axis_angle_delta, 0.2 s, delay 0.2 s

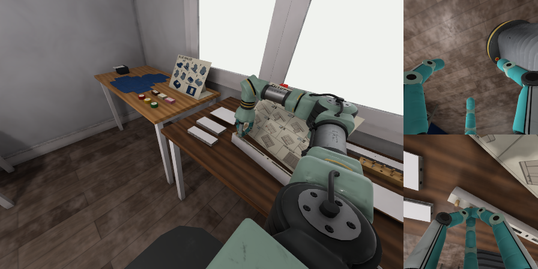R 377 -614 83, 1 -1 -100, -98 21 -1, 0, tips 0 -4 146, 4 4 147, -7 4 147. L 301 445 196, -7 -2 -100, 16 -99 1, 104, tips 0 60 147, 52 -30 147, -52 -30 146. Base. Head -44 38. Camera 83 -57 543, 57 -55 -61, -69 -72 0

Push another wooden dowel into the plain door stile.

right position: -0.1 0.0 -1.5; rotation: 0.38 0.91 0.14 0.7; thumb: 0.0 0.5 -0.3; index: -0.8 -0.7 -0.5; middle: 0.9 -0.5 -0.5
left position: 0.1 -0.1 0.0; rotation: 0.81 0.59 0.02 0.1; gripper: 10.5; thumb: 0.0 0.0 0.0; index: 0.0 0.0 -0.1; middle: 0.0 0.0 0.0
base: 0.0 0.0 0.0
head: 0.1 0.0
